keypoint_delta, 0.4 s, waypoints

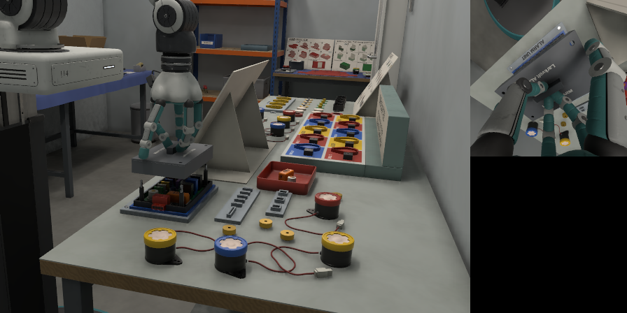R -112 242 922, 0 100 -1, 96 -1 -27, 11, tips 0 -16 146, 89 -29 145, 7 10 146, -7 10 146, -90 -29 145. Base. Camera 1168, 1 28 96, 100 -4 0

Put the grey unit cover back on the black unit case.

R500506500510500497490500503t500508496i500500500m497492496r502494497l500500500 B500500500
